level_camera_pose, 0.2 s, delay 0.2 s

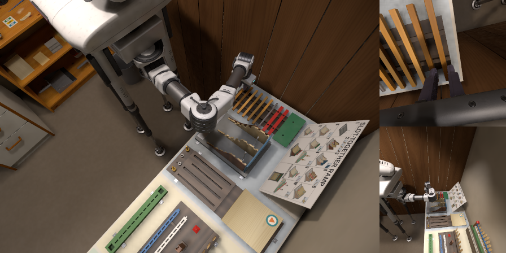R 177 1052 673, 7 100 7, -75 1 66, 19. Base. Camera 1106, -8 91 40, 100 9 0
R544763418507600507425501566019 B500500500

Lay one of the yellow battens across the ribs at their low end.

R544764419507599507425501566019
